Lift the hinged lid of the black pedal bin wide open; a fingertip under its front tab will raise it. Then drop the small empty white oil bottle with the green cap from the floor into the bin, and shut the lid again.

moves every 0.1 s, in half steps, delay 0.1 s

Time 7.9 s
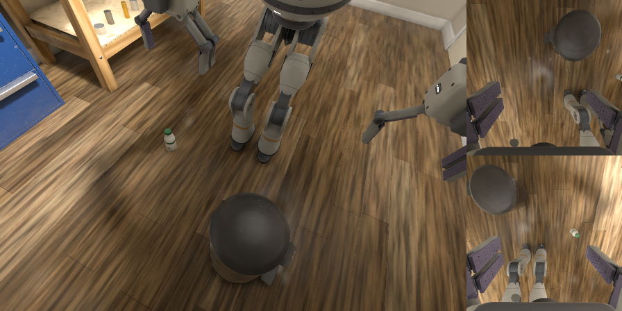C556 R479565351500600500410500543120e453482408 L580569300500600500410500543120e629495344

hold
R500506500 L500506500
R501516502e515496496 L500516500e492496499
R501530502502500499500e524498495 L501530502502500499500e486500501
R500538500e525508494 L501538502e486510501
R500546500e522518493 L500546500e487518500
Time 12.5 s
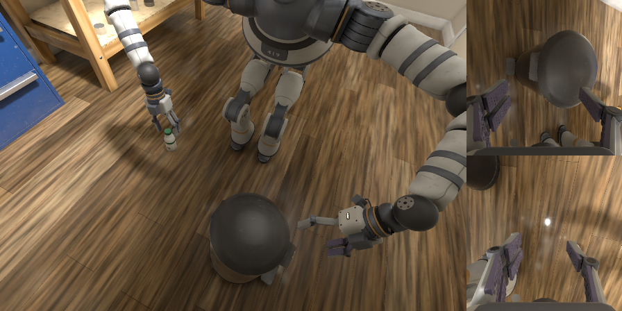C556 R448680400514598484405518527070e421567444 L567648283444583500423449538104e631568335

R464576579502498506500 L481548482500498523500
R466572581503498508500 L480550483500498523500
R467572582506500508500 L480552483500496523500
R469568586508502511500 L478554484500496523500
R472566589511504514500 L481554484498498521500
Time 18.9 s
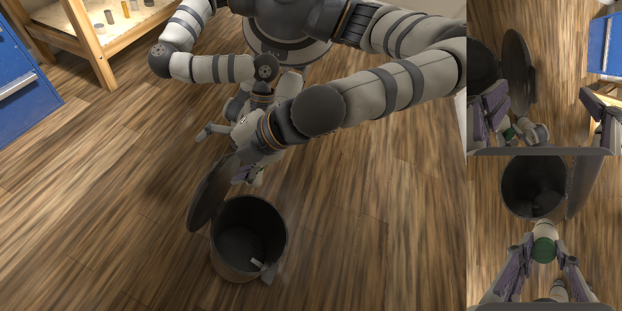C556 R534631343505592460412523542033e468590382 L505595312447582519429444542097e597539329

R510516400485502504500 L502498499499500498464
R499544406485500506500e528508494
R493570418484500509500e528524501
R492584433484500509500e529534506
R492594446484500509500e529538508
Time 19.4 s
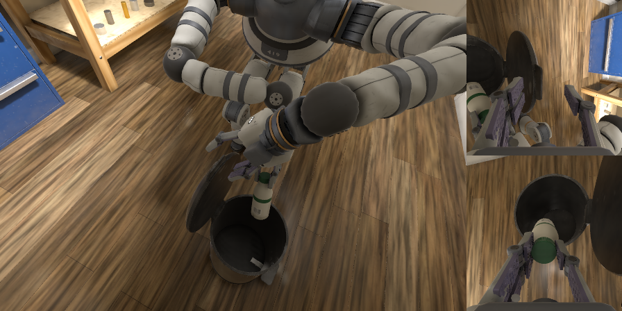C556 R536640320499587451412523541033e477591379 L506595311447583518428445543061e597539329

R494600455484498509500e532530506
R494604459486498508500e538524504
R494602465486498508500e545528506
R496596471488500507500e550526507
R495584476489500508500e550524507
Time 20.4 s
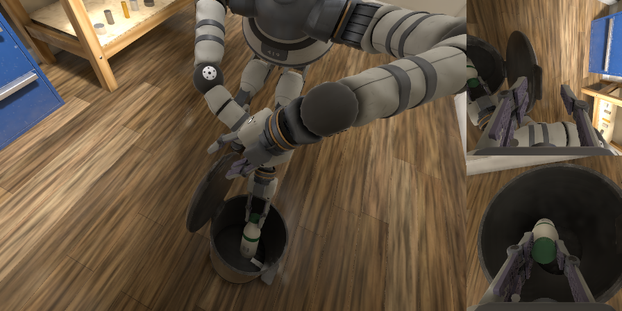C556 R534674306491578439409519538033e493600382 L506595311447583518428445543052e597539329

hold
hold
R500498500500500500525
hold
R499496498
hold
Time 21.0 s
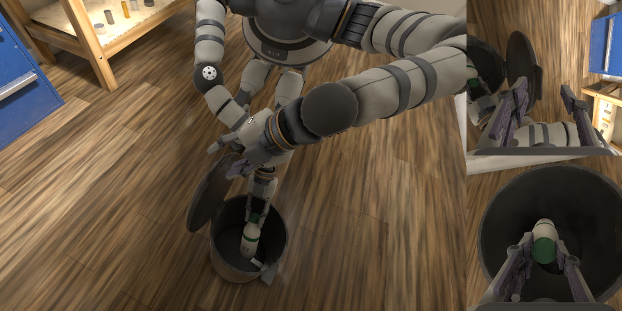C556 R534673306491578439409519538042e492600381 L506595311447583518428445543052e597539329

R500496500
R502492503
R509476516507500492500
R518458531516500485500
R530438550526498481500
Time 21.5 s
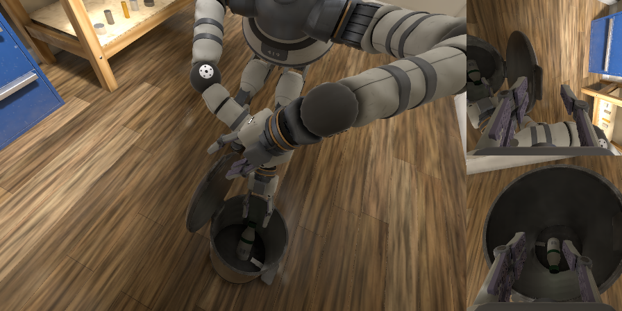C556 R536667310496583444411522539058e488598380 L506595311447583518428445543052e597539329

R535426566529500478500
R535428584527504482500 L501496502497500500500
R531440594522508489500e474486499 L498494504494502499500
R524450589516514498500e492494499 L488506511e494500499
R518458577512516503500 L479520516497500500500e488508497
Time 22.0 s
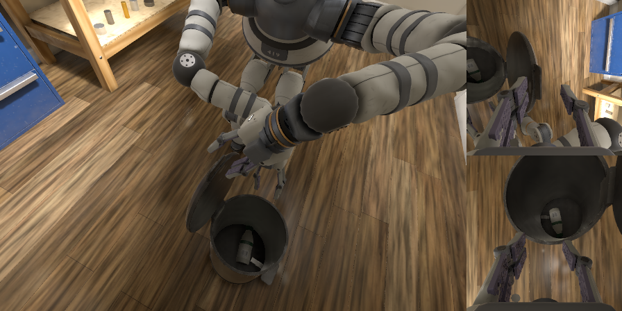C556 R543653329503591458415524547058e480592379 L505595312447583517429446545052e597538329

R511474544508512504500 L484520512
R504490519504506502500 L492508506
hold
R501500502
hold
hold
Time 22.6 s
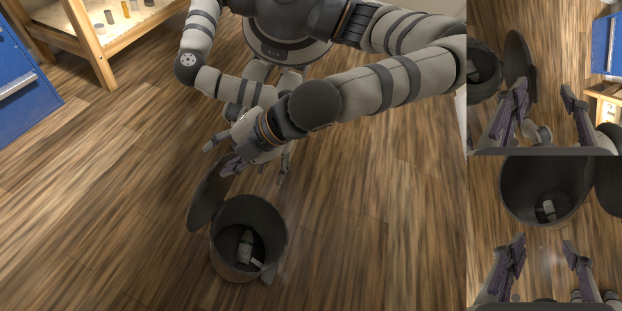C556 R544649335499592461418521552058e481591378 L503597314448584516428446545052e595539329

R500500500500500500540 L499528498
R500500500500500500540 L499556498
R500500500500500500540 L502562496498500501500
R500500500500500500540 L511548492495500504500
R500500500500500500540 L534522479492502509500
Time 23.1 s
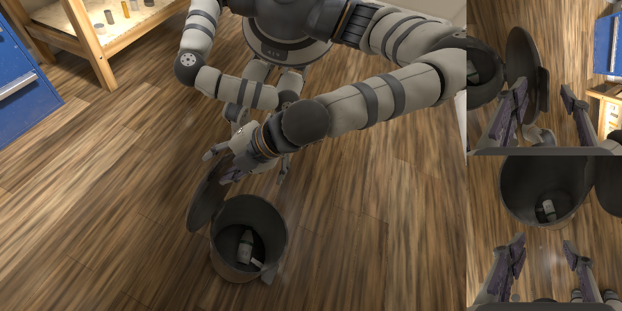C556 R544649335499592461418521552087e481591378 L504608312446583515429446546052e595544327

R500500500500500500540 L558506464490502513500
R500500500500500500522 L580500450488502517500
L591506444487500520505
Re498500501 L597518442489498518500e598546517
L595530444491496514522e584552519
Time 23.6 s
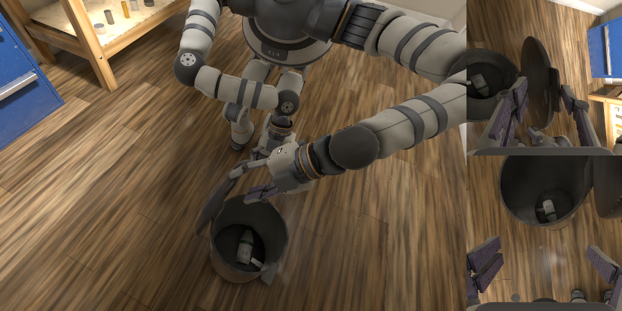C556 R544649335499592461418522552119e481591378 L522610301435576508437441551053e617550329

L589546446492492513500
L581562452494490512521
L570578457496490511500
L560590463497490510517
L549598466502488509500
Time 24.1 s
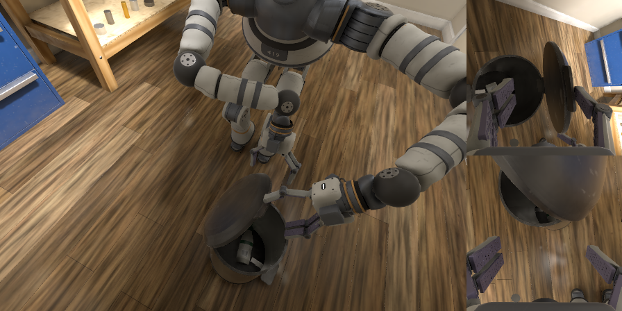C556 R544649335499592461418522552119e481591378 L543628289426568499441436549102e630564334

L542604469503488508504
L536608471505490504500
L532608476507490502500
L523598480508492501500
L516584485508494501500
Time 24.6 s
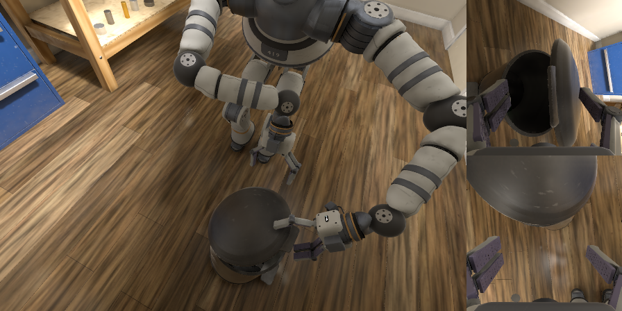C556 R544649335499592461418521552119e481591378 L551651283424565497440432541104e626580334

L506568491508496501500
L501554494506496501514
L502542496
L510532493502498499516
L536514475
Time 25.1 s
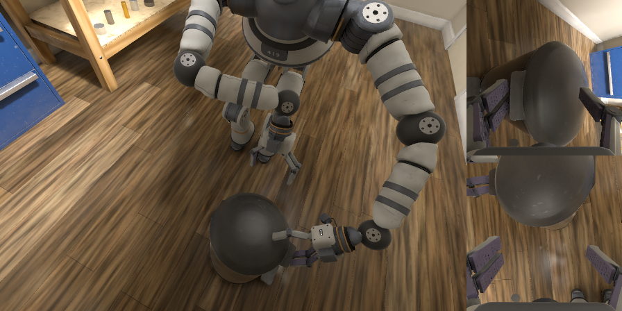C556 R544649335499592461418521552119e481591378 L553665281423564498440429537105e618589333

L563490460
L576458455
L573432460
L568418464
L558422471
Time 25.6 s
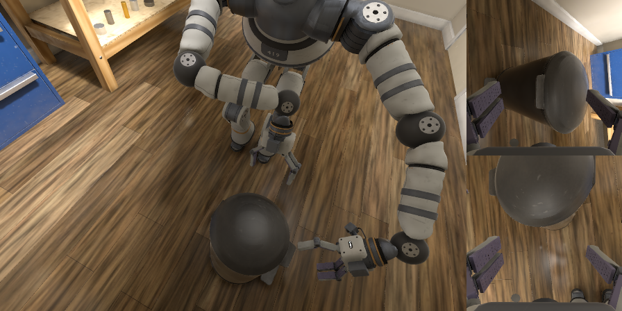C556 R544649335499592461418521552119e481591378 L571652271424565498439429536120e619586332

L536446481
L514478495
hold
L500500500
hold
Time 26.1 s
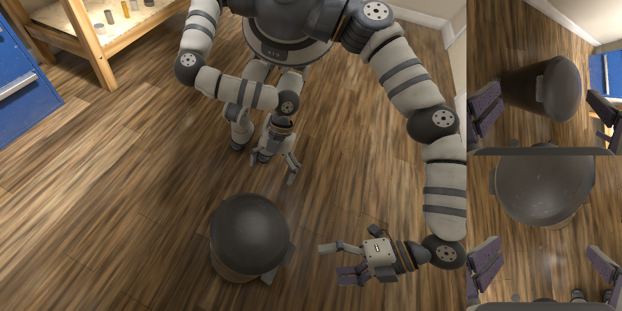C556 R544649335499592461418521552119e481591378 L574647269424565498439429536120e621582332

hold
hold
hold
hold
hold
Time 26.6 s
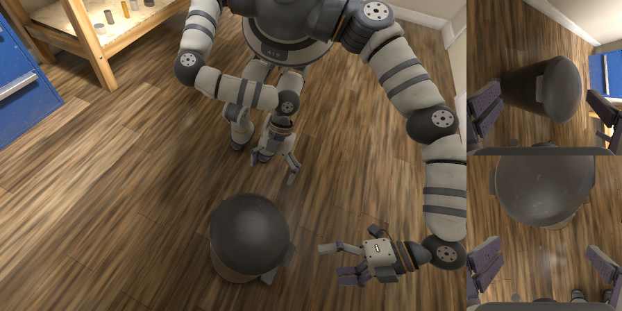C556 R544649335499592461418521552119e481591378 L574647269424565498439429536120e620582332

hold
hold
hold
hold
hold
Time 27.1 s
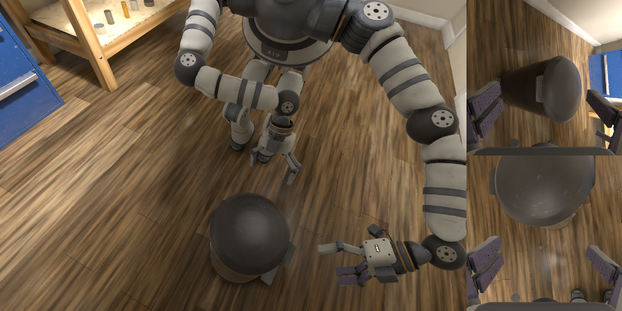C556 R544649335499592461418521552119e481591378 L574647269424565498439429536120e620582332

done
